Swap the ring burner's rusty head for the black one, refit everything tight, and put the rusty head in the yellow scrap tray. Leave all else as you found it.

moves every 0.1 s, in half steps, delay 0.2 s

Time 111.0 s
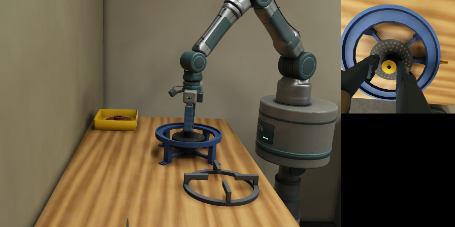C515 R523610590500600500511500599046e583480626

R502498494500500502462
hold
hold
R502496504500500500500
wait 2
R504496504500514500500
R506496504500532500500
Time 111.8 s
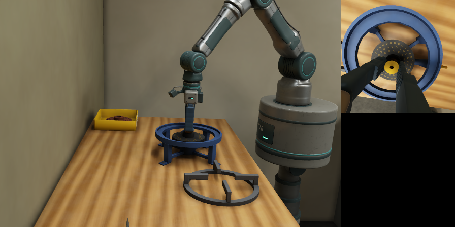C515 R522610589500600500505500600030e583480626

R510496501500562500500
R512496500498590500500
R513496496498606499500
R512496493497608499500
R509498492497610500500
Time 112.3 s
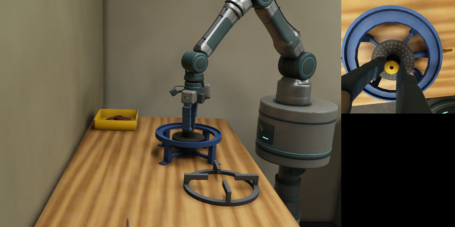C515 R524610589500600501546500589030e584480625

R508498491497610500500
R505498491497610501500
R503496490496610501500
R499496490496610502500
R497496490496610501500
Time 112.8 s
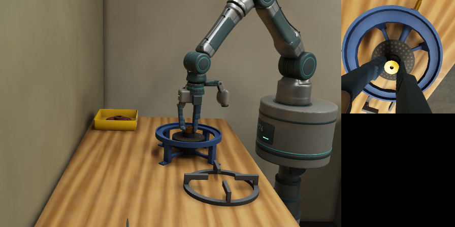C515 R526610585500600501600500507030e585480623

R494496494496610501500
R492496495498610501500
R490496498499610501500
R488496499499610502500
R488496503499610502500
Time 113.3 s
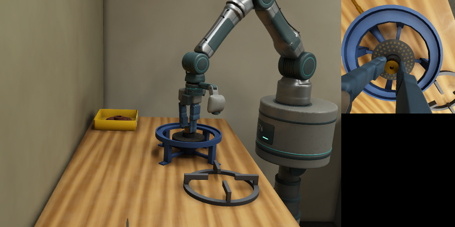C515 R524610582501600501559500419030e584481622

R488496506498612502500
R488496508498612502500
R490496510498610502500
R492496512498610501500
R493496514498610501500
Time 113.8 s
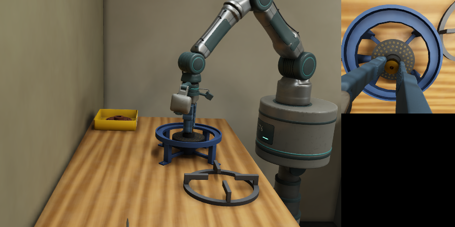C515 R521610582501600500462500408030e582483622

R496496516499610501500
R498496518500610500500
R502496518500610500500
R503496519498608500500
R507496518498608500500
